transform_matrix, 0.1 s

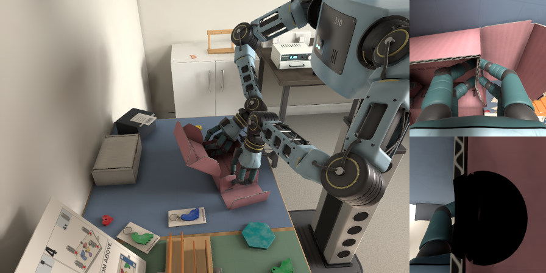R 453 -53 39, 77 18 -61, -23 97 0, 13, tips 18 -11 129, 19 19 129, -19 12 128, -19 -10 129. L 370 112 29, 28 3 -96, -11 99 0, 0, tips 18 6 129, 19 -7 128, -19 -7 128, -19 8 128. Base. Camera 507 771 690, -4 -81 -59, -100 6 -2
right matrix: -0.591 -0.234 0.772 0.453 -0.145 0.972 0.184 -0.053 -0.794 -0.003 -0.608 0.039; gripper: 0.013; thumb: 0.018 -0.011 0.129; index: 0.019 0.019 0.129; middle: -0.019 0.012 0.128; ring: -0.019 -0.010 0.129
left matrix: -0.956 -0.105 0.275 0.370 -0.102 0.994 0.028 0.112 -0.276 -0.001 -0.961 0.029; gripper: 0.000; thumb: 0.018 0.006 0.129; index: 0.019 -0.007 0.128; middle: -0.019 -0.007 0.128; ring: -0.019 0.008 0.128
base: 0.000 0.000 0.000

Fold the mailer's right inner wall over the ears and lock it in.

right matrix: -0.587 -0.240 0.773 0.450 -0.144 0.971 0.192 -0.050 -0.797 0.002 -0.605 0.027; gripper: 0.000; thumb: 0.019 -0.003 0.126; index: 0.019 0.014 0.127; middle: -0.019 0.007 0.125; ring: -0.019 0.001 0.124
left matrix: -0.957 -0.102 0.271 0.370 -0.099 0.995 0.024 0.111 -0.272 -0.004 -0.962 0.027; thumb: 0.019 -0.006 0.123; index: 0.020 0.012 0.116; middle: -0.018 0.004 0.123; ring: -0.018 -0.003 0.124
base: 0.000 0.000 0.001
